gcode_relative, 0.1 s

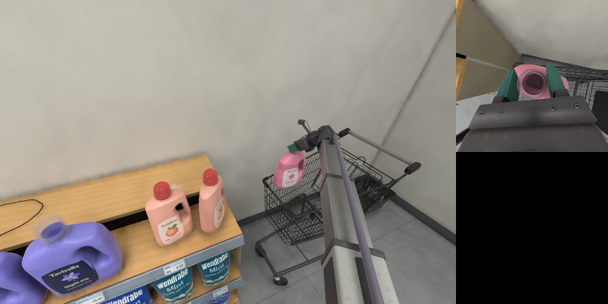R 942 28 1034, 40 60 -69, 83 -55 0, 49. Base. Camera 44 189 1590, 80 17 -57, 21 -98 0

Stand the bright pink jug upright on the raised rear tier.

G91 G1 X-0.2 Y0.4 Z9.3 A0.0 B0.0 C0.0 S39.2
